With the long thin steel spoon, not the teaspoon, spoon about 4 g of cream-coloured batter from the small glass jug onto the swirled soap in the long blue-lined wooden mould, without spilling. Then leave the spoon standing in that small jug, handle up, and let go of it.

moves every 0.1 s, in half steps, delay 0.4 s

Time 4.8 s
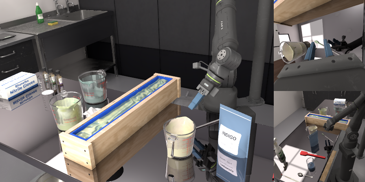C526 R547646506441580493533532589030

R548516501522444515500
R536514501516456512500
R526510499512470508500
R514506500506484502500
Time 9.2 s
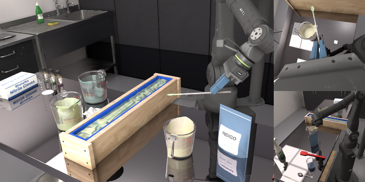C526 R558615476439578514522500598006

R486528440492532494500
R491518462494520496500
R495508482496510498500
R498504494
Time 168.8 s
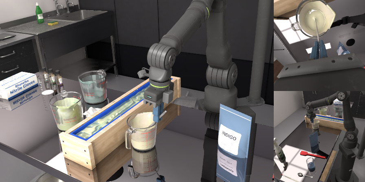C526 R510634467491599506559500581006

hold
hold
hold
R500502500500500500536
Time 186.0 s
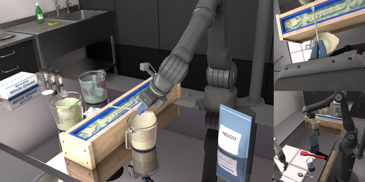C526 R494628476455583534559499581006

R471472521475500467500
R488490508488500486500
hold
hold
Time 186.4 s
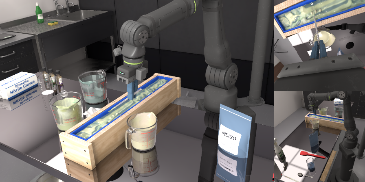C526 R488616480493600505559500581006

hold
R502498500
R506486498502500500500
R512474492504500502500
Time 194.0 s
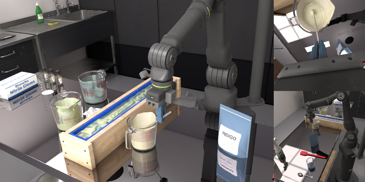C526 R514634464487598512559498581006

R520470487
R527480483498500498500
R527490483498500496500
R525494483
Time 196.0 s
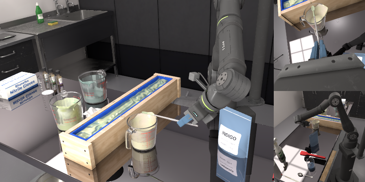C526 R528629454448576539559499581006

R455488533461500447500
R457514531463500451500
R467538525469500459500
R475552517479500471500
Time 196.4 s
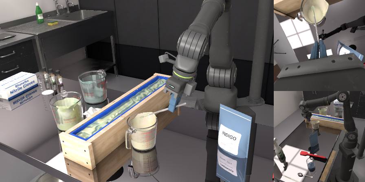C526 R521618459481597514559500581006

R486550510487500482500
R494540504492500490500
R498522502
R500512500504500506500
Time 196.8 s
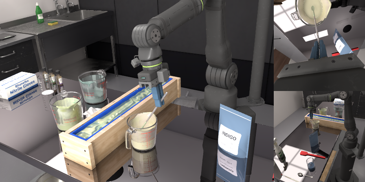C526 R513620466517598488559500581006

R508520492527500535500
R521532483550500565500
R537524469564500584500
R545512465565500590500
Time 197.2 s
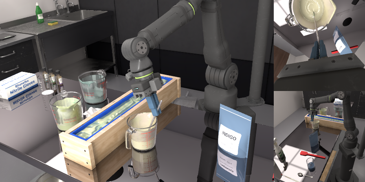C526 R510629467526595481559500581006

R535520471565500592500
R520530485560498586500
R514504490537498553500
R512472492
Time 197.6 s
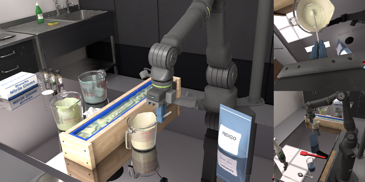C526 R514634464486598512559498581006

R506470498
hold
hold
R500500500
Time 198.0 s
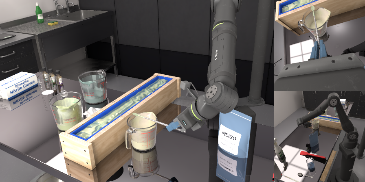C526 R520637460438565545559499581006

R500498500
R502490498494500492500
R502480498487500482500
R500466500477500469500
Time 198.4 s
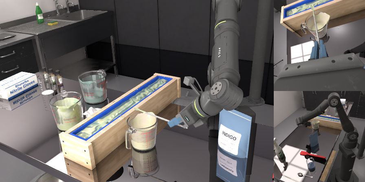C526 R521633460438564546559500581006

R498456500469500457500
R492450506463500451500
R486450510461500449500
R480458515461500447500
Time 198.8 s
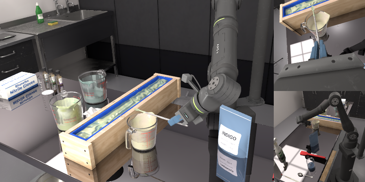C526 R521631459442570543559500581006

R473472519461500447500
R469490521461500449500
R467506523461500449500
R473530519469500459500
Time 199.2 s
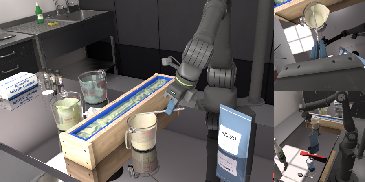C526 R520621460471593521559500581006

R480546515479502469500
R488548510487500482500
R494538506492500490500
R498522502
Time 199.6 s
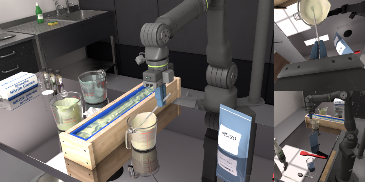C526 R514619465510599493559500581006

R500514500504500504500
R508520492527500535500
R519532483550500565500
R535524471562500584500
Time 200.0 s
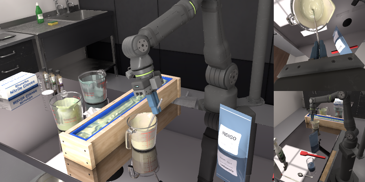C526 R510628467525595481559500581006

R545512465565500590500
R537522471567498594500
R518532485562498586500
R516506488538498557500
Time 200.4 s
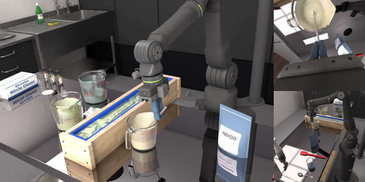C526 R512633466502600500559499581006

R512470492
R506468498
R502488498500500498500
R500500500
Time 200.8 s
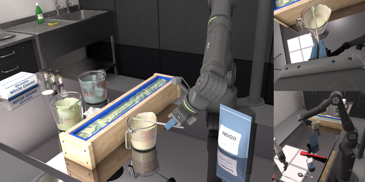C526 R519638461444571543559499581006

hold
hold
hold
hold
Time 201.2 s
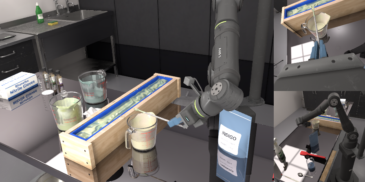C526 R521633459438563546559500581006

hold
hold
hold
hold
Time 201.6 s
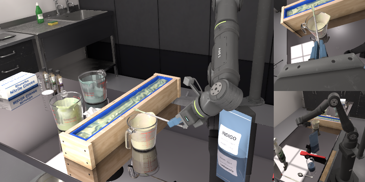C526 R521633460438564546559500581006

hold
hold
hold
hold
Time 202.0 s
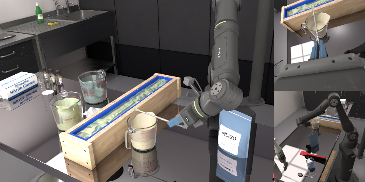C526 R521633460438564546559500581006

hold
hold
hold
hold
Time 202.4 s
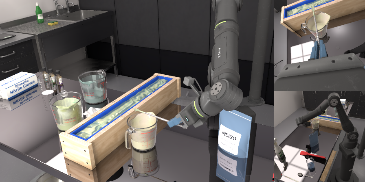C526 R521633460438564546559500581006

hold
R502490498494500492500
R502480498487500482500
R500464500477500469500
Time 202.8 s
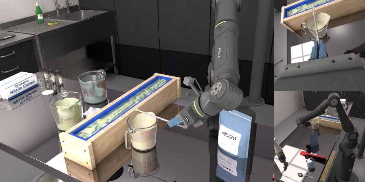C526 R521633460438564546559500581006

R498456502469500459500
R492450508463502451500
R486450512461500449500
R480456515461500447500
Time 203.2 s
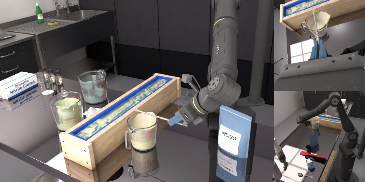C526 R521631459442569543559500581006

R475470519461500447500
R469492521461500449500
R467508523461500449500
R473530519471500459500
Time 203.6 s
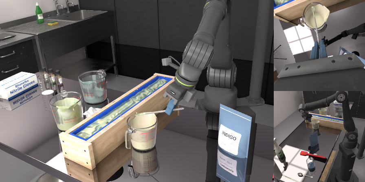C526 R519620461475595518559500581006

R480546515479500471500
R490548510487500482500
R494538506492500490500
R498522502
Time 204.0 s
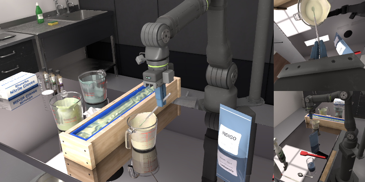C526 R513619465509599494559500581006

R500512500504500504500
R510520492527500535500
R521532481550500565500
R535524469562500584500
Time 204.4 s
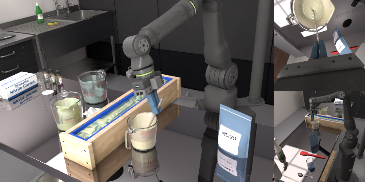C526 R510628468524595482559500581006

R543512463565500590500
R537516471564500588500
R523524483558500582500
R512500492535498551500
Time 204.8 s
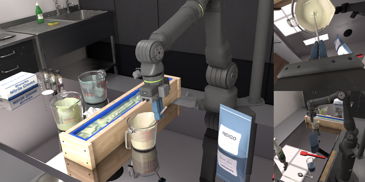C526 R512633466501600501559499581006

R512470494
R506470500
hold
hold
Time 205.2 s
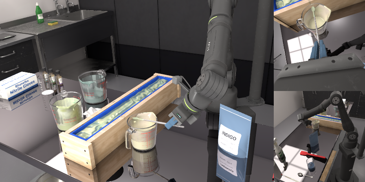C526 R519637461444572542560499580006

R500500500
hold
hold
hold
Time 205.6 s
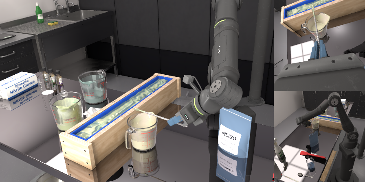C526 R521632460438565545559500581006

hold
hold
hold
hold
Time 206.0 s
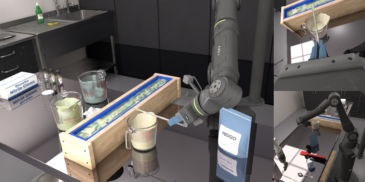C526 R521632460439565545559500581006

hold
hold
hold
hold
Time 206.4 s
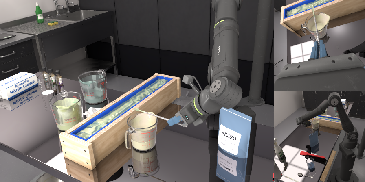C526 R521632460439565545559500581006

hold
R502490498494500492500
R502480498487500482500
R500466500477500469500
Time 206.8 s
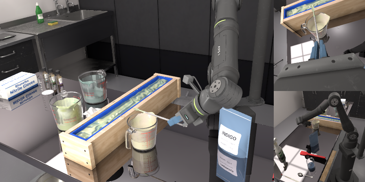C526 R521632460439565545559500581006

R498458502471500457500
R492452508467500451500
R486452510463498447500
R480460515463498447500
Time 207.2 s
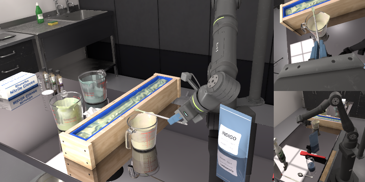C526 R521630460443570542559500581006

R473474519463500449500
R469492521463500449500
R467510523463500449500
R473532519469500459500
